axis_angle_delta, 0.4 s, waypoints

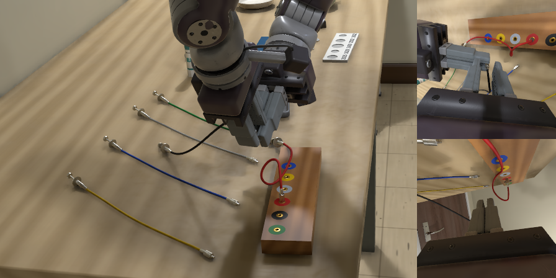R 517 -100 82, 0 87 -50, -100 0 0, 6. L 519 -80 100, 1 -50 -87, 0 87 -50, 24. Camera 189 667 489, 42 -79 -44, -90 -42 -10

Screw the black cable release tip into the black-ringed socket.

right position: 0.0 0.0 0.0; gripper: 0.0
left position: -0.2 0.2 -0.1; gripper: 0.3
